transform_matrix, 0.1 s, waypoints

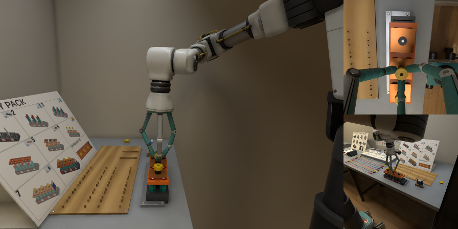R 399 -253 97, 0 0 -100, -88 47 0, 19, tips 0 -15 199, 15 8 198, -13 9 199. Base. Camera 404 304 351, -8 -98 -21, -100 7 5
matrix: -0.470 -0.883 0.004 0.399 -0.883 0.470 0.002 -0.253 -0.003 -0.002 -1.000 0.097; gripper: 0.019; thumb: 0.000 -0.015 0.199; index: 0.015 0.008 0.198; middle: -0.013 0.009 0.199
base: 0.000 0.000 0.000

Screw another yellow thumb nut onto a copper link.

matrix: -0.828 -0.561 0.003 0.398 -0.561 0.828 -0.002 -0.255 -0.001 -0.003 -1.000 0.096; gripper: 0.004; thumb: 0.001 -0.003 0.195; index: -0.005 -0.001 0.190; middle: 0.004 0.001 0.192
